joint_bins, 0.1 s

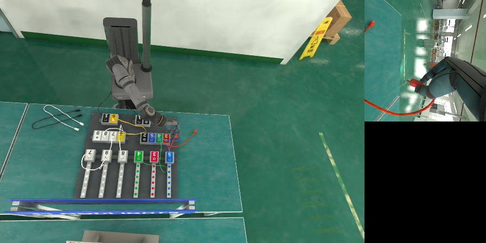R joints 15 36 44 80 39 36 -132, 583 282 305, 64 32 -70, -31 94 14, 3, tips 14 28 105, 13 49 106, 6 38 52. Torso joints 584. Base. Camera 1035 86 1366, -44 20 -88, 14 98 15

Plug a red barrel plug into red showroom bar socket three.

123 136 120 122 121 127 130 1 128 128 128 128 128 128 128 128 128 128 128 128 128
